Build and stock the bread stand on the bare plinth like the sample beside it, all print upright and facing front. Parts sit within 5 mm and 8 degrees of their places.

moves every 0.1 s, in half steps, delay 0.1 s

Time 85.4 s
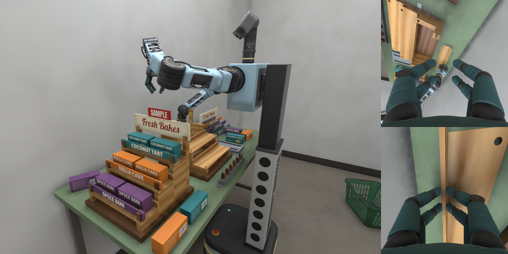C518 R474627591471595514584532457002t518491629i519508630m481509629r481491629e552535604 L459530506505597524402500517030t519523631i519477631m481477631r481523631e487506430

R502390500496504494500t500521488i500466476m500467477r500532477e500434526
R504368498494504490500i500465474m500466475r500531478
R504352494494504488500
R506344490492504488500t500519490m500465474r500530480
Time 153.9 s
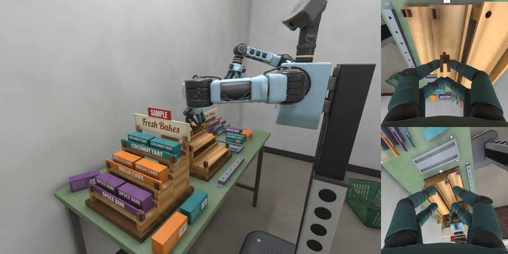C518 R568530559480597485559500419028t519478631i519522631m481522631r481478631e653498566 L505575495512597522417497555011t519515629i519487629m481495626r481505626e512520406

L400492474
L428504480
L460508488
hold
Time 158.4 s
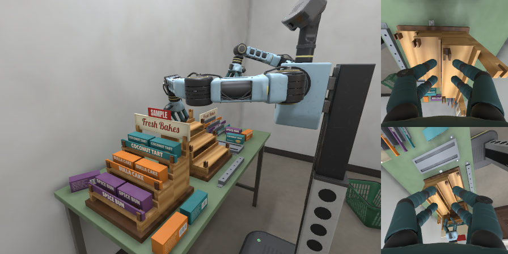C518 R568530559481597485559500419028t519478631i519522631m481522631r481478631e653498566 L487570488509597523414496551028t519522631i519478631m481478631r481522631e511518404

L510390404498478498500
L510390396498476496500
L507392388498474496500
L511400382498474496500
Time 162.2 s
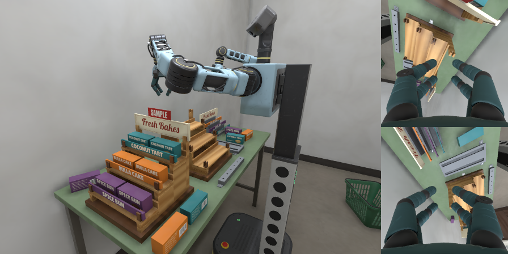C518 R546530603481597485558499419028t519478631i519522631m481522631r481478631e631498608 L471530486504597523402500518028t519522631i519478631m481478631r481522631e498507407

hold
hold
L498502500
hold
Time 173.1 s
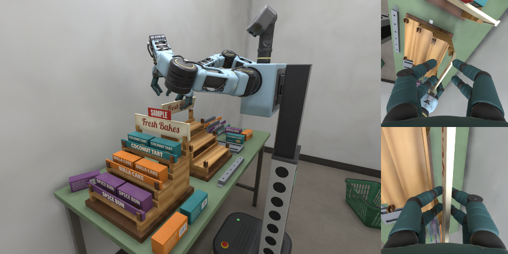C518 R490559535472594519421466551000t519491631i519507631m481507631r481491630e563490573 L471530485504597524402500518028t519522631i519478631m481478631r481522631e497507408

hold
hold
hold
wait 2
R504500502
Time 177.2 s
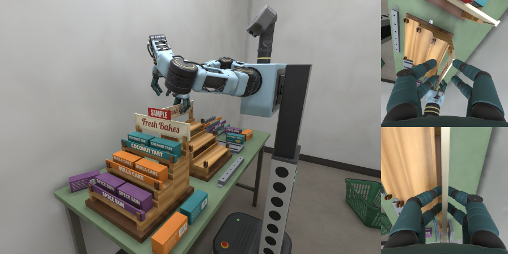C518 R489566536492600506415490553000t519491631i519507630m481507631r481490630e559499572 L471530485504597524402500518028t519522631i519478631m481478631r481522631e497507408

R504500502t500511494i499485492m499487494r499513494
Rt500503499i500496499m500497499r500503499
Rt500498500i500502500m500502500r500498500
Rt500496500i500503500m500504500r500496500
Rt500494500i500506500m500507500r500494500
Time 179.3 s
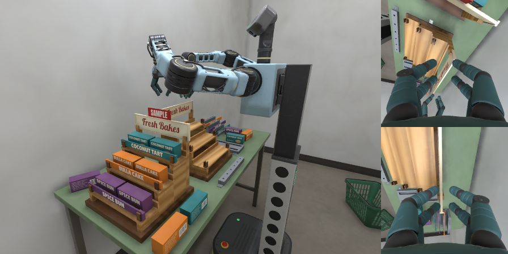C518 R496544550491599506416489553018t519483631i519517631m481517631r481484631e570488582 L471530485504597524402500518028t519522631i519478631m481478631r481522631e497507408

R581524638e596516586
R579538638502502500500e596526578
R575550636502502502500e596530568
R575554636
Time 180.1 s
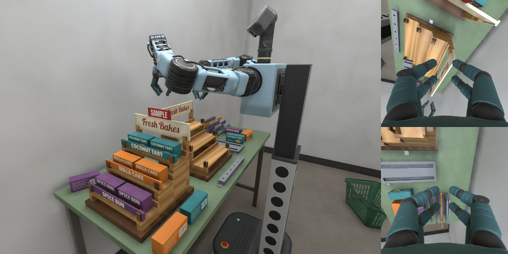C518 R520554594488599507416486553018t519483631i519517631m481517631r481484631e602496607 L471530485504597524402500518028t519522631i519478631m481478631r481522631e497507408

R585520636502500502500
R585522636
R585530634502500502500
R583540634504502502500
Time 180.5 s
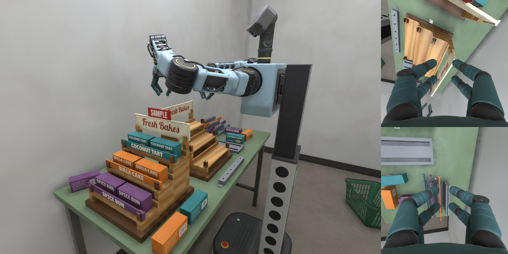C518 R534558616486599508416484552018t519483631i519517631m481517631r481484631e618501610 L471530485504597524402500518028t519522631i519478631m481478631r481522631e497507408

R581552630504502502500
R579566622e540530500
R573582614504500502500e528528500
R566600600e516526500
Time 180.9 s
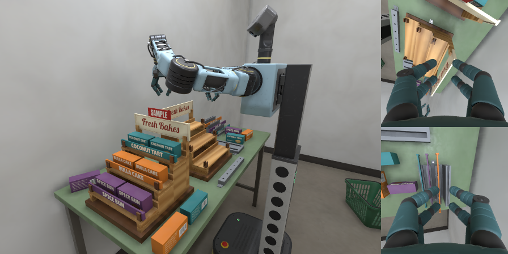C518 R546566638485598509417482553018t519483631i519517631m481517631r481484631e628507611 L471530485504597524402500518028t519522631i519478631m481478631r481522631e497507408

R554618584504500502500e502530502
R542626564e486530504
R528622544504502502500
R516606524
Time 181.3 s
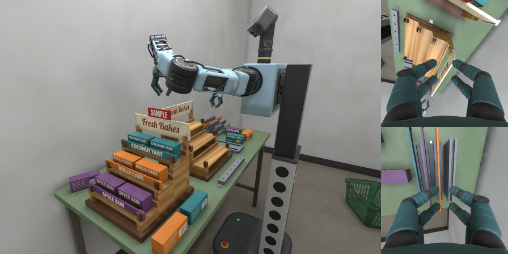C518 R556584653484598510417481553018t519483631i519517631m481517631r481484631e630512611 L471530485504597524402500518028t519522631i519478631m481478631r481522631e497507408

R510580510
R504554502502500502500
R502530500
hold
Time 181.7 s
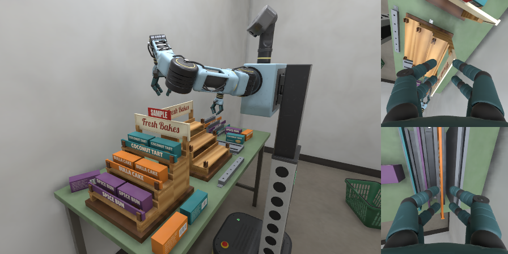C518 R558599656484598511417481553018t519483631i519517631m481517631r481484631e627516611 L471530485504597524402500518028t519522631i519478631m481478631r481522631e497507408

R500504498
hold
hold
hold
hold
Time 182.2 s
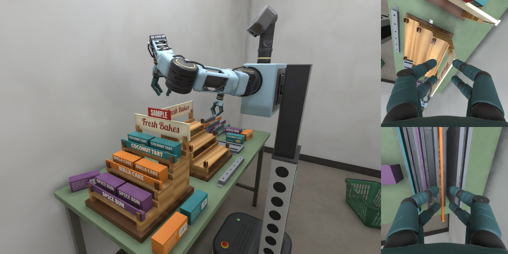C518 R558601656483598511417480553018t519483631i519517631m481517631r481484631e626516611 L471530485504597524402500518028t519522631i519478631m481478631r481522631e497507408

R498498496
hold
hold
R500498496
hold
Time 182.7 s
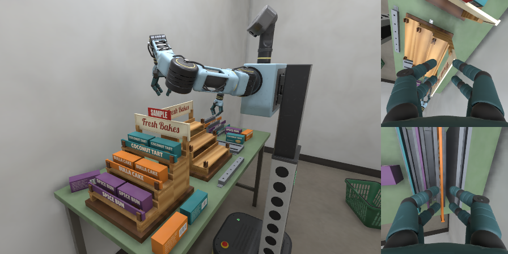C518 R557600656483598511417480553018t519483631i519517631m481517631r481484631e626516611 L471530485504597524402500518028t519522631i519478631m481478631r481522631e497507408

hold
hold
R502512498
R500528500
R500546500
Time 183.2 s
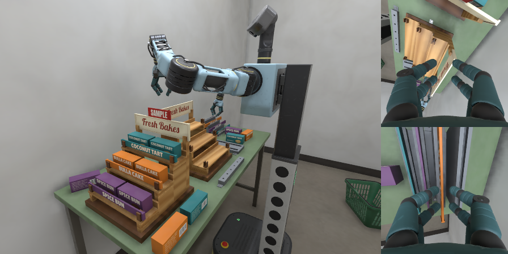C518 R557601656483598511417480553018t519483631i519517631m481517631r481484631e626516611 L471530485504597524402500518028t519522631i519478631m481478631r481522631e497507408

R498558500t500501500i500499500m500499500
R498556500t500504499i500493498m500493498r500507498
R500546500t500503500i500497500m500497500r500503500
R500528498t500506498i500492497m500492497r500509497
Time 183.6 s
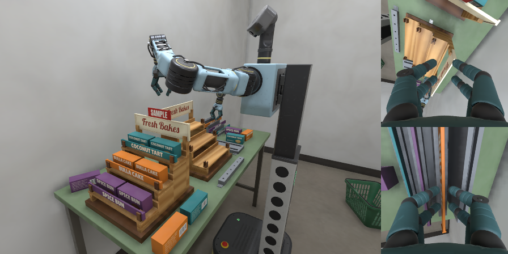C518 R557610656483598511417480553013t519485631i519514630m481514630r481486630e622519612 L471530485504597524402500518028t519522631i519478631m481478631r481522631e497507408

Rt500499501i500501501m500501501r500499501
Rt500505498i500493497m500493497r500507497
Rt500502501i500499501m500498501r500497501
Rt500504500i500498501m500498501r500497501
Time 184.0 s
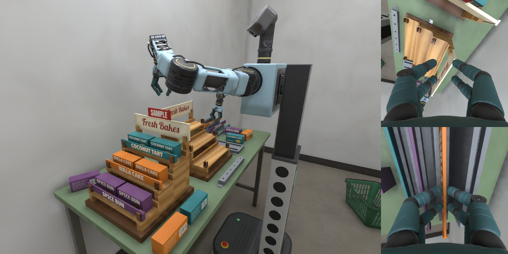C518 R557613656483598511417480553006t519488630i519510629m481510629r481490630e621521611 L471530485504597524402500518028t519522631i519478631m481478631r481522631e497507408

Rt500498501i500503501m500503501r500498501
Rt500503498i500494497m500494497r500508497
Rt500509495i500485492m500484491r500517492
Rt500515493i500478489m500477488r500524488
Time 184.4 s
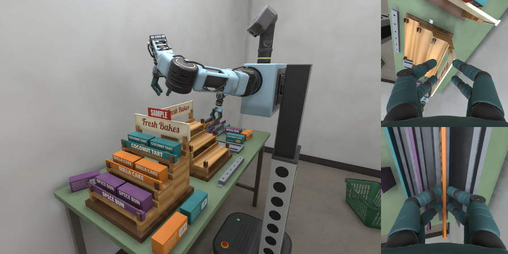C518 R557613656483598511417480553004t519489630i519509630m481509630r481490630e621521611 L471530485504597524402500518028t519522631i519478631m481478631r481522631e497507408

Rm500480490r500521489
Ri500481491
hold
Ri500481490
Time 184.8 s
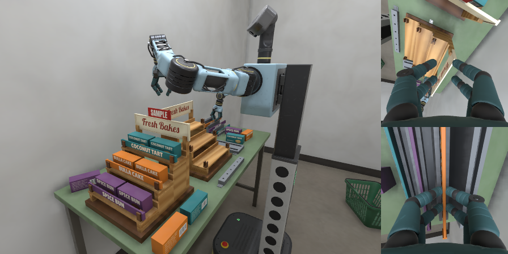C518 R557613656483598511417480553000t519491629i519508629m481508629r481491629e621521611 L471530485504597524402500518028t519522631i519478631m481478631r481522631e497507408

hold
hold
R502484498
R502468498e504482502
R502454496
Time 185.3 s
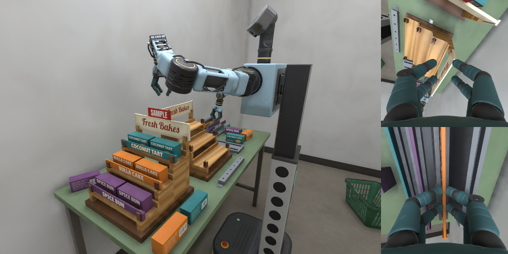C518 R557612656483598511417480553000t519491629i519508629m481508629r481491629e621521611 L471530485504597524402500518028t519522631i519478631m481478631r481522631e497507408

R500450490
R500454472
R498460448
R496466416
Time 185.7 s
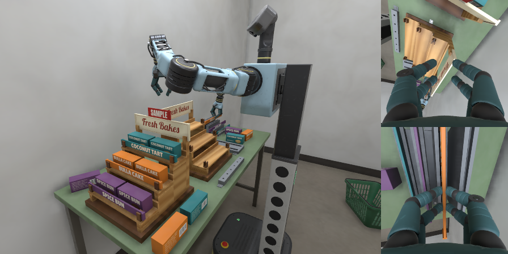C518 R557605654483598511417480553000t519491629i519508629m481508629r481491629e624517612 L471530485504597524402500518028t519522631i519478631m481478631r481522631e497507408

R494468390
R491468370
R489466360
R489468364
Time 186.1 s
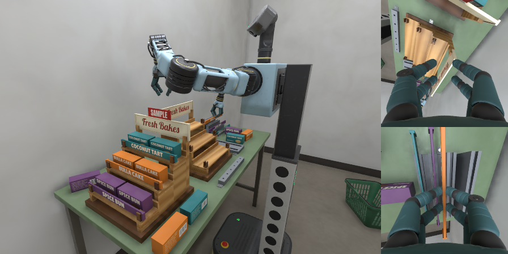C518 R555599634483598512417480553000t519491629i519508629m481508629r481491629e633515610 L471530485504597524402500518028t519522631i519478631m481478631r481522631e497507408

R491470378
R496476402
R498480426
R498488454e496492500
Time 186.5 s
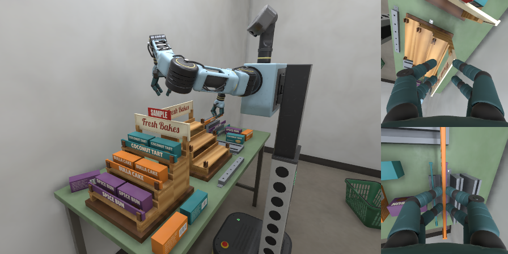C518 R554595618483598512417479553000t519491629i519508629m481508629r481491629e635515610 L471530485504597524402500518028t519522631i519478631m481478631r481522631e497507408

hold
hold
hold
hold
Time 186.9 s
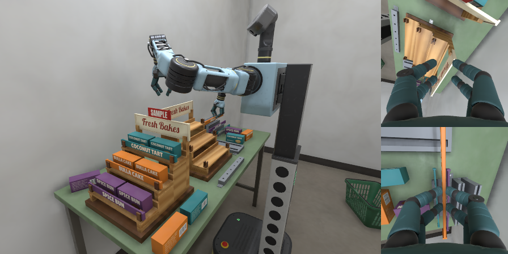C518 R553594614483598511417480553000t519491629i519508629m481508629r481491629e635514610 L471530485504597524402500518028t519522631i519478631m481478631r481522631e497506408

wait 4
R504500500
hold
hold
hold
B499499500
B492495500
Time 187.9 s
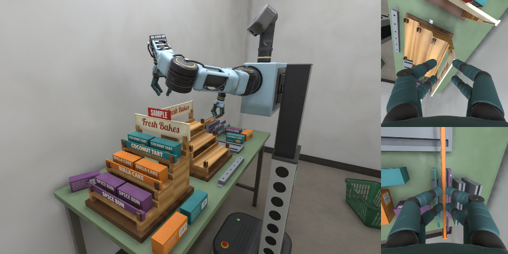C518 R554594614483598511417480553000t519491629i519508629m481508629r481491629e635514610 L471530485504597524402500518028t519522631i519478631m481478631r481522631e497506408

R502498498 B479488500
B467480500
B461476500
B461476499
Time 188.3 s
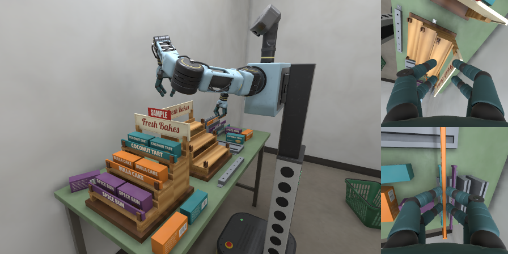C518 R561594613484598511417480553000t519491629i519508629m481508629r481491629e645514609 L479530484505597524402501518028t519522631i519478631m481478631r481522631e507506407

B469481499
B482489500
hold
hold
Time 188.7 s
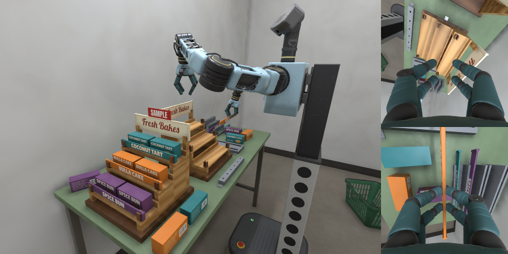C518 R581594613482598511418479553000t519491629i519508629m481508629r481491629e660514609 L499528485503597523402499519028t519522631i519478631m481478631r481522631e522506407

hold
hold
hold
hold
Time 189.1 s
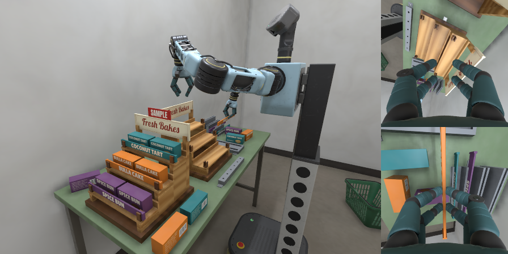C518 R577594613484598511417480553000t519491629i519508629m481508629r481491629e660514609 L494530484505597524402500518028t519522631i519478631m481478631r481522631e522506407

hold
hold
hold
hold
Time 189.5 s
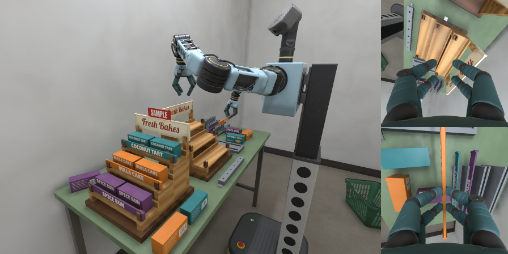C518 R578594613483598511417480553000t519491629i519508629m481508629r481491629e660514609 L496530485504597524402500518028t519522631i519478631m481478631r481522631e522506407

hold
hold
hold
R494498484
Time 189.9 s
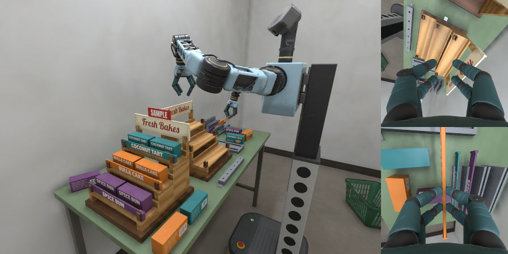C518 R579594613483598511417480553000t519491629i519508629m481508629r481491629e660514609 L496529484504597524402500518028t519522631i519478631m481478631r481522631e522506407

R484494466
R472488438502500502500
R462480416
R450474392502500504500
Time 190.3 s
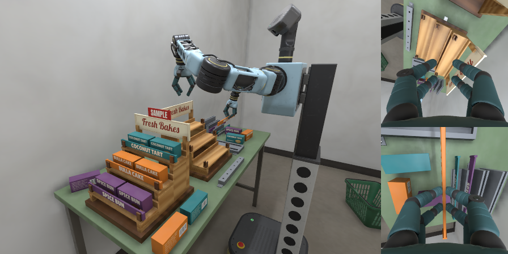C518 R576594609483598511418480553000t519491629i519508629m481508629r481491629e658514610 L496530485504597524402500518028t519522631i519478631m481478631r481522631e522506407

R441468376502500504500t500512495i500480489e414480508
R437466366502500506500e396478502
R437464360502500506500e382476495
R437468358502500506500e372480485
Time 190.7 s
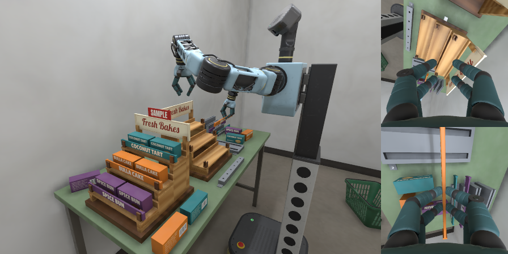C518 R567589590481597513418477553000t519491630i519507629m481508629r481491629e645511611 L496530484504597524402500518028t519522631i519478631m481478631r481522631e522506407

R437474356502500506500e366484475
R437480356502500506500e360490461
R437484356502500506500e358496445
R435488356502500506500e360500431
